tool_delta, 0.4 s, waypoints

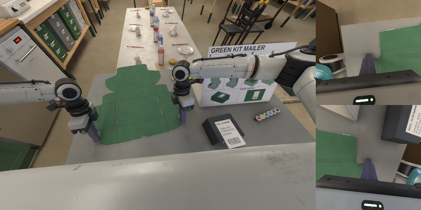R 128 497 234, 16 94 -31, 21 -34 -92, 0. L -286 497 134, 0 94 -35, -23 34 91, 0. Base. Head -5 57. Camera 513, 0 84 54, 100 0 0

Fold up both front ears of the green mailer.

R489512467500496499501 L490489467500495501500 B500500500
